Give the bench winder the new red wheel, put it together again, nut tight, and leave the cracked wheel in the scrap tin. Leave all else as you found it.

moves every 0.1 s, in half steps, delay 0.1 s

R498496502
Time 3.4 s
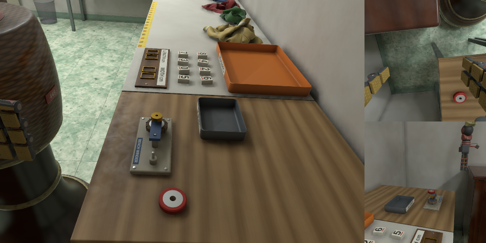C538 R448569295501600499505501600132e410418350

R505492512
R514488529
R525484553500504500500
R537484576500510500460
R546488589500516500460
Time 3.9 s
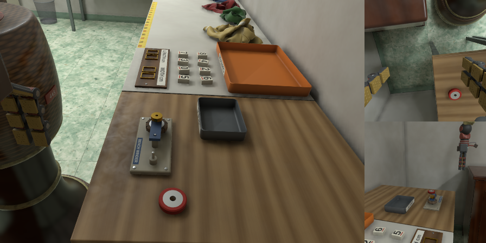C538 R452567303500600499507501600131e411416354

R548494595500518500460
R548498595500520500460
R548498595502522500460
R550498595502522500460
R550498597502522500460
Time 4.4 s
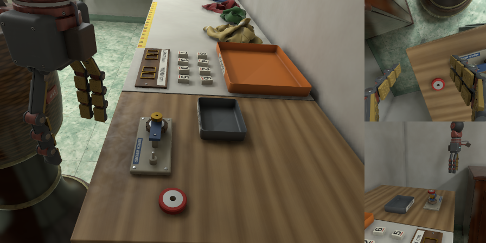C538 R466566328499600499526501597092e417413367

R548500597502522498460
R548506595502524498468
R548514593502524498500
R550522593502520498500
R548532591502516498500
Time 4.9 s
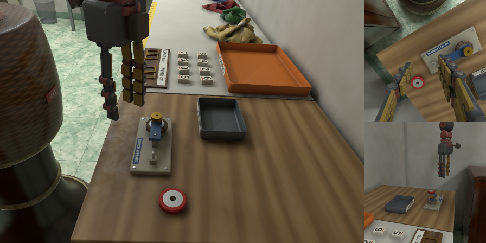C538 R480569354499600499545501589047e424414378

R545540587502512500500
R543546581502512500500
R541548576502512498500
R532542562502510498500
R523530545502508498500
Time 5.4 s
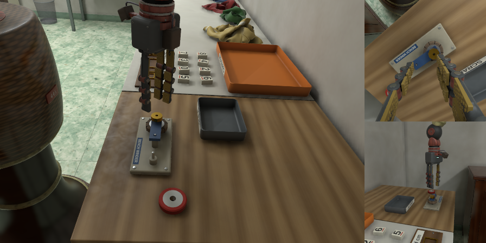C538 R492581376499600499556502583046e438421387

R512518525
hold
hold
hold
hold
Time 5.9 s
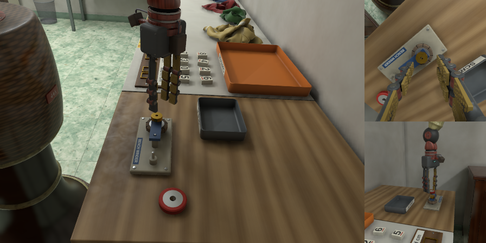C538 R494584381500600499558501582046e442425390

hold
R498496498
hold
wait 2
R492508498500500500493
R488520499
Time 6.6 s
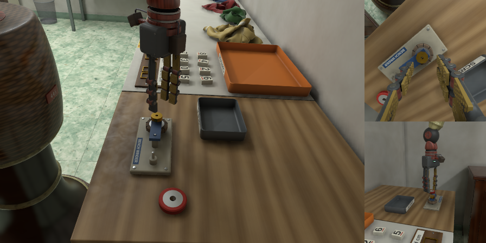C538 R494584380500600500558500582046e442425390

R486532497
R488534497
R490532499
R494524498
R498510498
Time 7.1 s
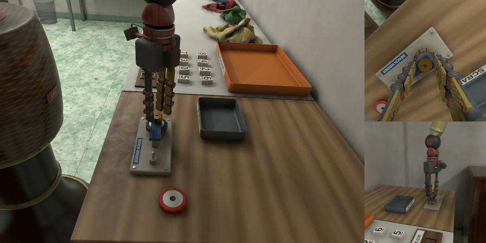C538 R492593380499600500558501582039e446430388

hold
R498496500
R498498500500500498474
hold
hold
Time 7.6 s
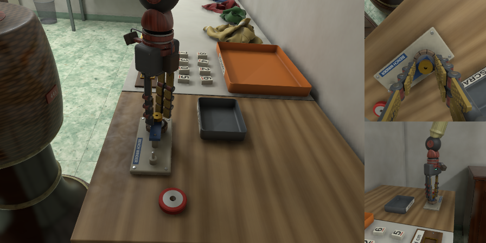C538 R492594380500600500558500582039e447431388

R498496500
hold
hold
hold
hold
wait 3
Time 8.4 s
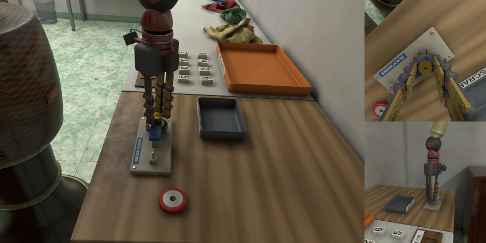C538 R492594380500600500558500582030e447431388

hold
hold
hold
hold
hold
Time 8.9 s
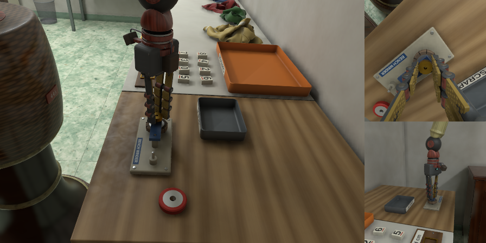C538 R491594380500600500558500582026e447431388

R498498500500488500500
R498498500502472500500
R498498500502454500500
R498498500500438500500
R498496500500420500500
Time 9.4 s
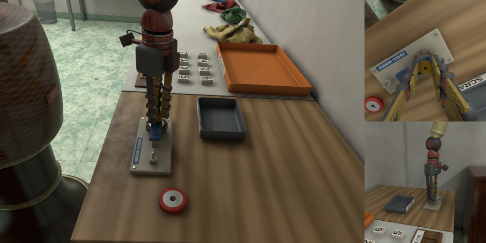C538 R492594380500600500541500591026e447431388

R498496500502408500500
R498496500502404500500
R498496500502404500500
R498496500502402502500
R498496500502402502500
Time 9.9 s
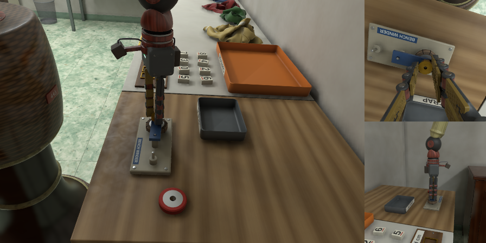C538 R492594380500600500469500595026e447431388

R498496500502402500500
R498496500502402500500
R498496500502402500500
R498496500500402500500
R498496500500402500500
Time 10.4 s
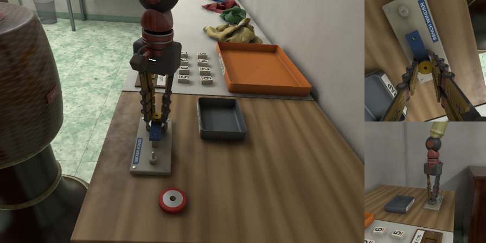C538 R492594380500600500403500524026e447431388

R498496500500402502500
R498496500502402502500
R498496498502402502500
R496496498500402500500
R496496498500408500500
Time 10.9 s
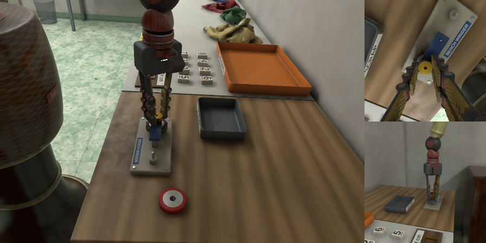C538 R492594380500600500422500438026e447431388

R498496498500442500500
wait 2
R498496498500500500500
R498496498500500500510
R498496498500502500509
hold
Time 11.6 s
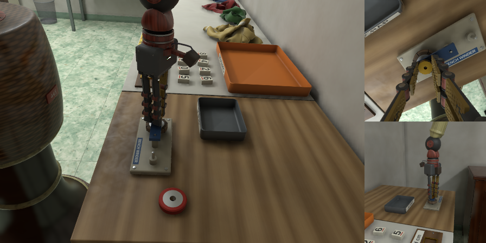C538 R492594380500600500456500410026e447431388

R496498500500502500500
R496498502500510500500
R496498502500548500500
R498498500500588500500
R498498498500606500500
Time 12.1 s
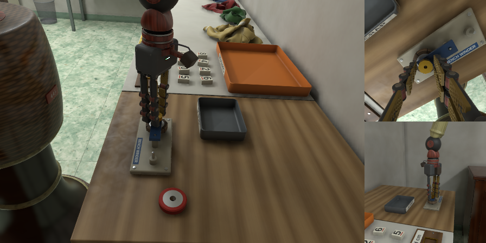C538 R491594380500600500449500414035e447431388

R500498498498608500500
R500496500498610500500
R498496500498610498500
R498496500498608498500
R498496500500608500500
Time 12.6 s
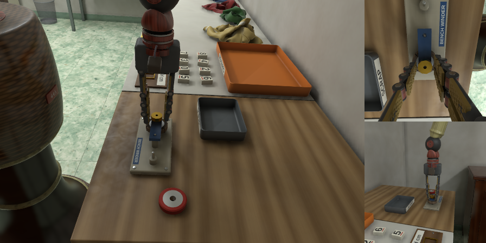C538 R491594380500600500400500506035e447431388

R500496498500610500500
R498498498500610500500
R498498500500610500500
R498498500498610500500
R498496500498608500500
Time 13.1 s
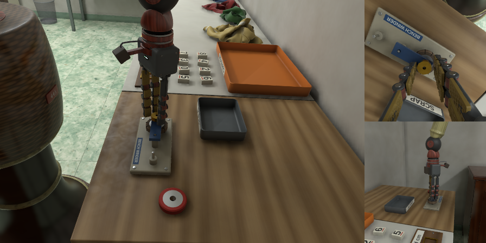C538 R491595380500600500453500588035e446431388

R498496500500608500500
R498496498500610500500
R498498498498610500500
R498498500498610500500
R498498500500608498500
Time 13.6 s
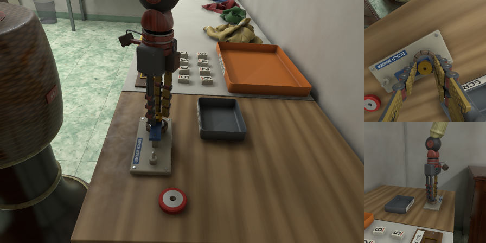C538 R491594380500600500551500586035e446431388

R498496500500608498500
R496496498500610500500
R498498500500610500500
R498498500498610500500
R498498500498608500500
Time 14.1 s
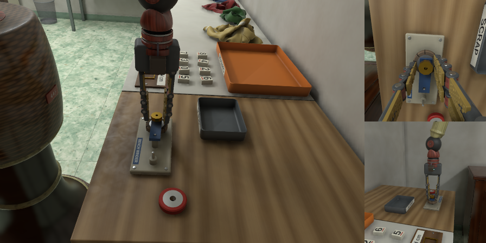C538 R491594380500600500600500502035e446431388

R498496500500608500500
R498496498500610500500
R498498498498610500486
R498498500498604500500
R498498500500594500500
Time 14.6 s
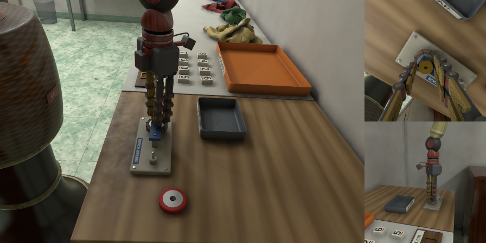C538 R491594380500600500553500416035e446431388

R498496500500560498500
R498496500500516498500
R498496500500458500500
R496496500500414502500
R496496500500394500500
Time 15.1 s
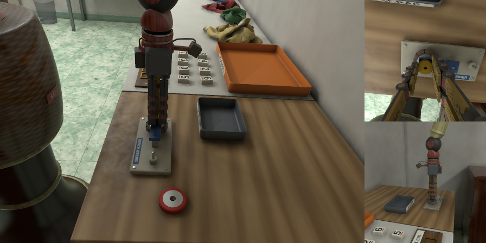C538 R492594380500600500524500403026e446431388

R496496502502390500493
R498496502502390500504
R498496502502390500500
R498496502502390502500
R498496502502390502500
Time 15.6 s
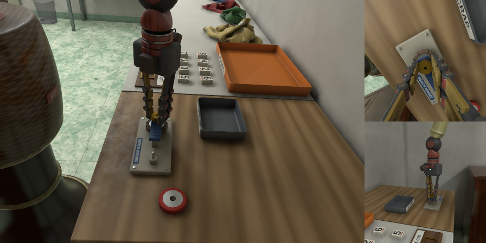C538 R491594380501600499595499468026e446431389

R498496502502390502500
R498496502502390502500
R498496502502390500500
R496496502502390500500
R496496502502390500500
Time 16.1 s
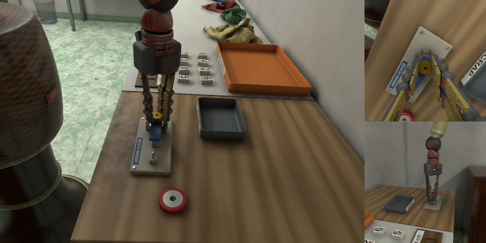C538 R492594380500600500577500564026e446431388

R496496502502390502500
R496496502502390502500
R496496502502390500500
R496496502502390500500
R496496502500390500500
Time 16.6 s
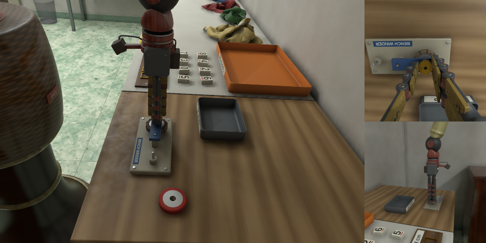C538 R492594380500600500485500599026e446431388

R496496502500390502500
R496496502502390502500
R496496502502390500500
R496496502502390500500
R496496502500392500500
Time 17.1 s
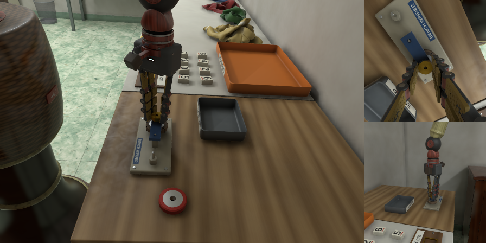C538 R492594380500600500412500548026e446431388

R496496502500392500500
R496496502502390502500
R496496502502390502500
R496496502502390500500
R496496502500398500500
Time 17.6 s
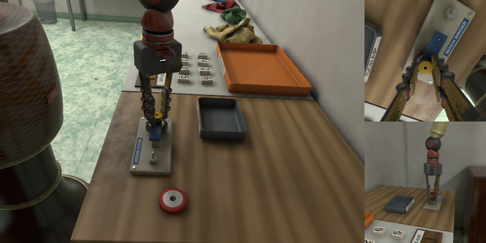C538 R492594380500600500419500442026e446431388

R496496500500436500500
R496496500502476500500
hold
Re516496499
hold
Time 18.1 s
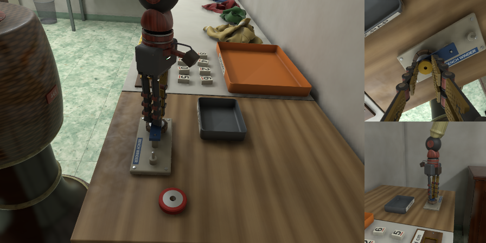C538 R492594380500600500456500410026e446431388

hold
R496496500500502500510
R496494500500502500509
hold
R496494502500512502500
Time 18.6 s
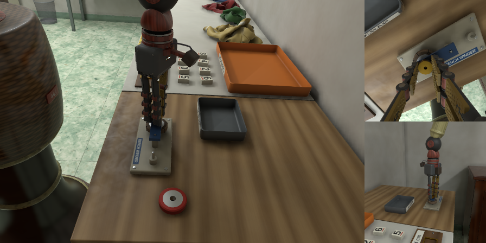C538 R492594380501600500455500410026e446431388

R496494502500550500500
R498494500500588500500
R500496498500606500500
R500498498500610500500
R500498500500610500500
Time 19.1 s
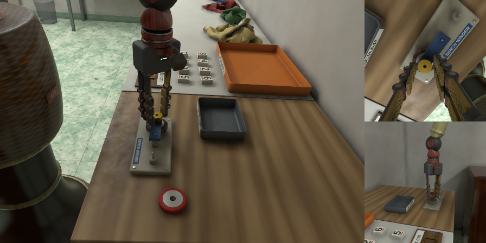C538 R491594380500600500415500447035e446431388

R500498500498608500500
R498496500498608500500
R498496500498610500500
R498496498500610500500
R498498498500610500500
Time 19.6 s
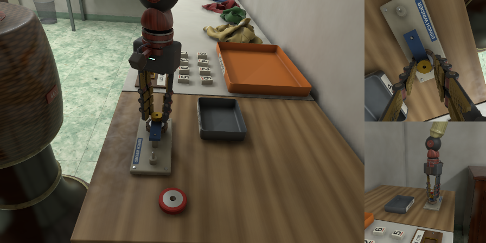C538 R491594380500600500406500535035e446431389

R498498498498610500500
R498498500498608500500
R498496500500608498500
R498496500500610498500
R498496498500610500500
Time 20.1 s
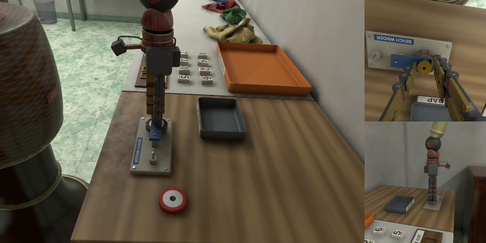C538 R491594380500600500481500598035e446431388

R498498500500610502500
R498498500498610500500
R498498500498608500500
R498496500500608500500
R498496498500610500500
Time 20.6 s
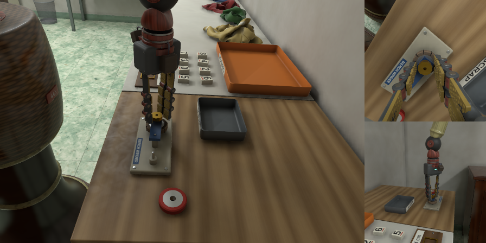C538 R491594380500600500581500559035e446431389

R498498498498610500500
R498498500498610500500
R498498500500608498500
R498496500500608498500
R496496500500610500500
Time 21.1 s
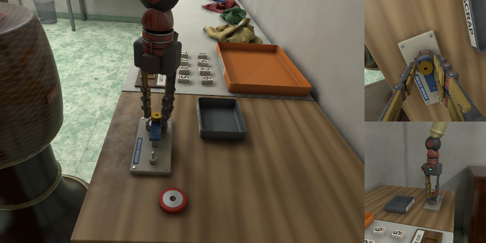C538 R492594380500600500592500462035e446431388

R498496500498610500486
R500498498498604500500
R498498500500594500500
R498498500500560500500
R498496498500516500500
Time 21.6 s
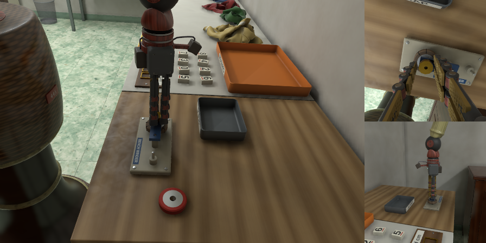C538 R492594380500600500528500404035e446431388

R498496498500458500500
R498496502500414500500
R498496502500394500500
R498496502502390500493
R498496502502388500504
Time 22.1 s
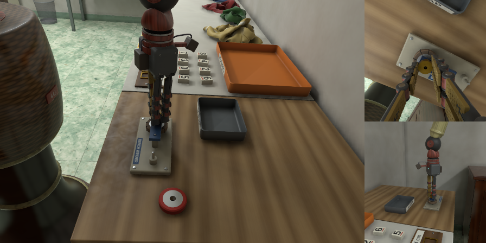C538 R491594380500600499558500419026e446431389

R498496502502388500500
R498496502502390500500
R498496502502390502500
R498496502502390502500
R498496502502390502500
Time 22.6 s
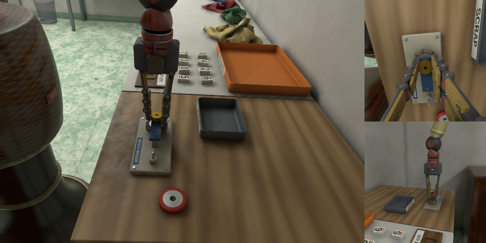C538 R491594380500600499600500508026e446431389

R498496502502390502500
R496496504502388500500
R496496504502388500500
R496496504502390502500
R496496504502390502500
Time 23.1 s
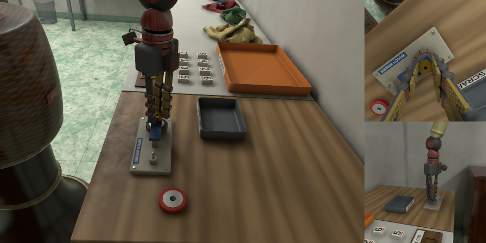C538 R492594380501600499545500589026e446431389

R496496502502390502500
R496496502502390500500
R496496502502388500500
R496494502502388502500
R496494502502390502500
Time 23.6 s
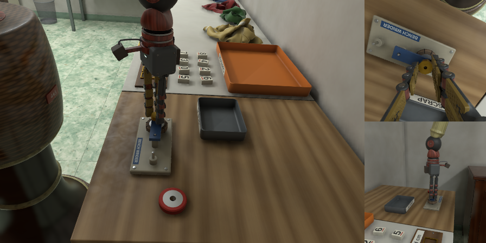C538 R492594380501600500448501585026e445431388

R496494502502390502500
R496494502502390502500
R496494502500390500500
R496494502502390500500
R496494502502388502500
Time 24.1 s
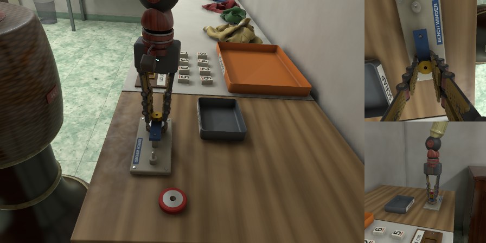C538 R492594380500600500401500510026e445431389

R496494502502388500500
R496494500500390500500
R496494500500398500500
R496494500502434500500
hold
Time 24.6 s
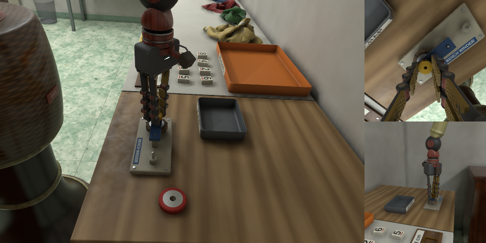C538 R492594380500600500446500416026e445431389

hold
hold
R496494500500500500510
R496494500500502500509
Re520500499
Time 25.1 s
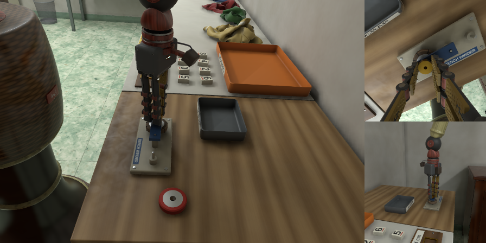C538 R492594380500600499455500411026e445431389

R496496500500510500500
R498494500500548500500
R500496500500586500500
R500498500500604500500
R498498500500608500500
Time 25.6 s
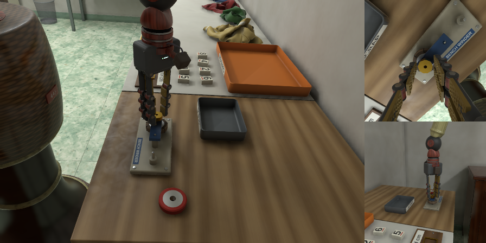C538 R491594380500600500421500438035e446430388

R498498500500610500500
R498496498498610500500
R498496498498610500500
R500496500500610500500
R500498500500608500500
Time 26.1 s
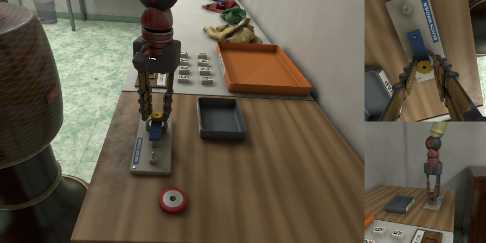C538 R491594380500600500407500536035e446430388

R498498498498608500500
R498496498498610500500
R498496500500610498500
R498496500500608498500
R498498500500608500500
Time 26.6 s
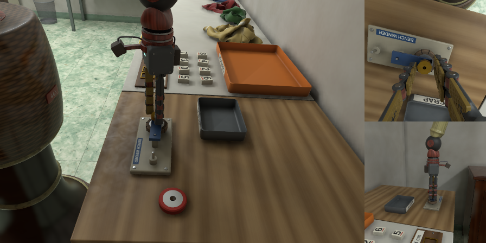C538 R491594380500600500481500598035e446430388

R498498500500610500500
R498498500498610500500
R498496498498610500500
R498496498500608500500
R498496500500608500500
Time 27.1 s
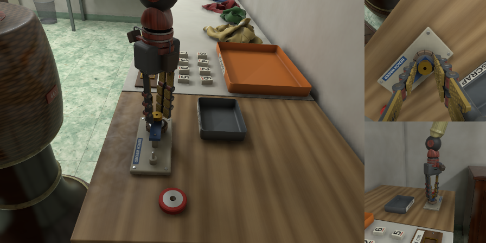C538 R491594380500600499574500567035e446430389

R498498500500610500500
R498498500500610500500
R498498498500608500500
R498496498498608500500
R498496500498610500500
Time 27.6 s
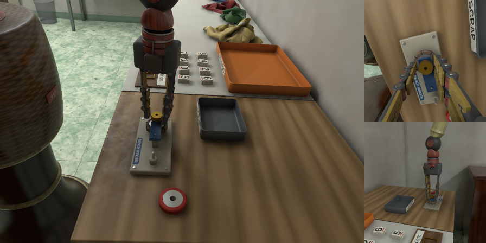C538 R491594380500600500596500472035e446431388

R498498500498610498500
R498498500498608498486
R498496500500604500500
R498496500500594500500
R498498498500560500500
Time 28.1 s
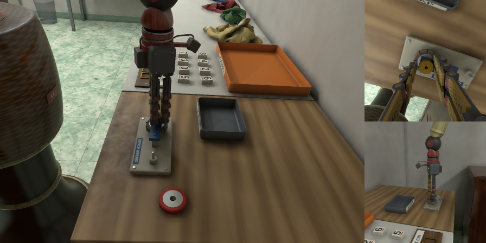C538 R491594380500600500537500407035e446431389

R498498500500516500500
R498496500500460500500
R498496500500414500500
R496496502502392500500
R496496502502390500500
